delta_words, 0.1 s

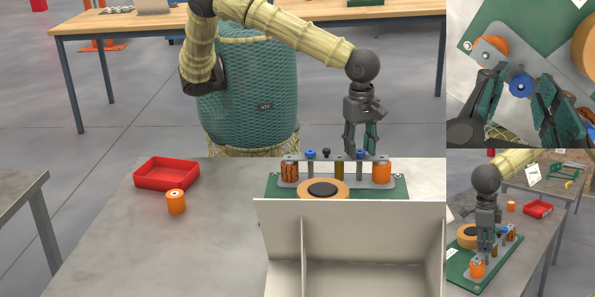R 307 649 1241, -1 100 0, -98 -1 -20, 42. Camera 754, -4 44 90, 100 10 0

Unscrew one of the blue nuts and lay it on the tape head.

R down 2 near 1 close 22
